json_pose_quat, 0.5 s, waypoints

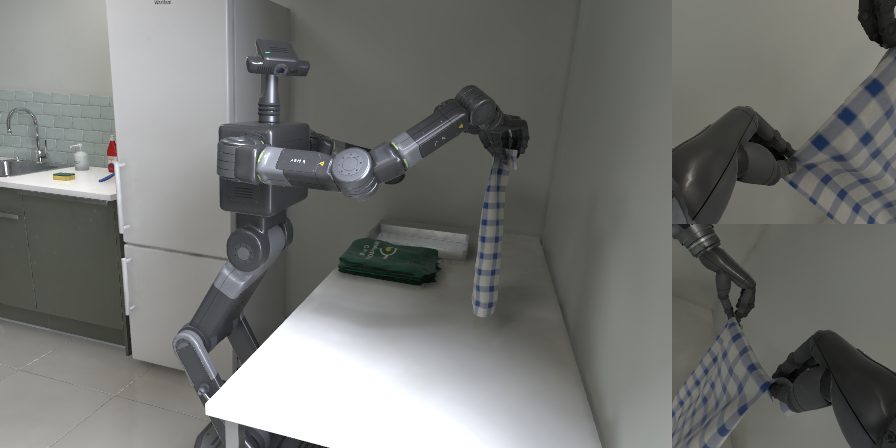R 659 6 1316, 26 43 -87, 45 74 50, 0, tips 16 36 125, 21 51 126, 3 51 126, -13 47 121, -27 49 109. L 654 214 1285, 48 -12 -87, -84 21 -49, 0, tips 14 -36 126, 21 -50 125, 3 -51 126, -12 -47 121, -28 -49 109. Base. Camera 629 -1312 1450, -29 92 -26, 95 31 4
{"right": {"position": [0.659, 0.006, 1.316], "rotation": [0.069, 0.260, 0.930, 0.250], "gripper": 0.000, "thumb": [0.016, 0.036, 0.125], "index": [0.021, 0.051, 0.126], "middle": [0.003, 0.051, 0.126], "ring": [-0.013, 0.047, 0.121], "little": [-0.027, 0.049, 0.109]}, "left": {"position": [0.654, 0.214, 1.285], "rotation": [0.157, -0.593, 0.763, -0.202], "gripper": 0.000, "thumb": [0.014, -0.036, 0.126], "index": [0.021, -0.050, 0.125], "middle": [0.003, -0.051, 0.126], "ring": [-0.012, -0.047, 0.121], "little": [-0.028, -0.049, 0.109]}, "base": [0.000, 0.000, 0.000]}

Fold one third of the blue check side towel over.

{"right": {"position": [0.658, 0.002, 1.316], "rotation": [0.068, 0.261, 0.930, 0.251], "thumb": [0.017, 0.057, 0.117], "index": [0.020, 0.039, 0.121], "middle": [0.004, 0.044, 0.123], "ring": [-0.013, 0.046, 0.121], "little": [-0.027, 0.050, 0.109]}, "left": {"position": [0.654, 0.211, 1.286], "rotation": [0.158, -0.593, 0.764, -0.201], "thumb": [0.017, -0.060, 0.117], "index": [0.020, -0.038, 0.121], "middle": [0.004, -0.045, 0.123], "little": [-0.028, -0.050, 0.109]}}
